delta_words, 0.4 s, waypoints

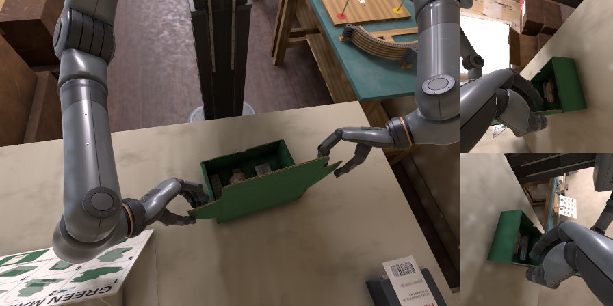R -77 553 149, 63 76 -15, 24 -1 97, 16, tips 17 30 124, 25 64 125, 6 62 125, -14 62 121. L 242 554 255, -42 76 -50, 78 1 -63, 18, tips 17 -28 124, 25 -64 124, 6 -62 125, -14 -61 122. Base. Camera 1520, 1 89 46, 100 -1 0

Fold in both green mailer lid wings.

R left 1 away 18 cw 6 close 6t500499500i500492500m500492500r500499500 L left 5 up 1 away 7 ccw 3 close 14t500492500i500507500m500508500r500499499 B500500500
